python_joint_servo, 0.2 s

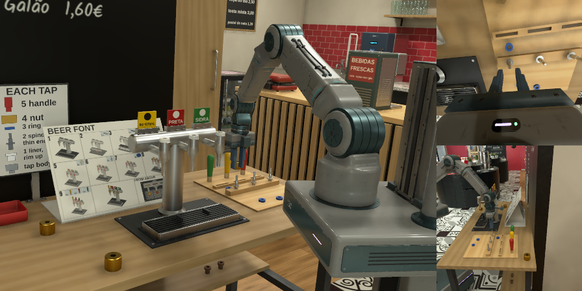R joints 73 54 -4 82 6 44 -20, 205 -582 117, 1 1 -100, -87 -50 -1, 26. Torso joints 565. Base. Camera 531 971 581, -15 -96 -24, -99 14 6
arm.servo_j([1.283, 0.949, -0.075, 1.425, 0.102, 0.776, -0.351])
arm.gripper.move(0.026)
torso.move(0.565)
base.move(0.000, 0.000, 0.000)

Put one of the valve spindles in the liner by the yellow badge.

arm.servo_j([1.284, 0.960, -0.075, 1.424, 0.103, 0.767, -0.352])
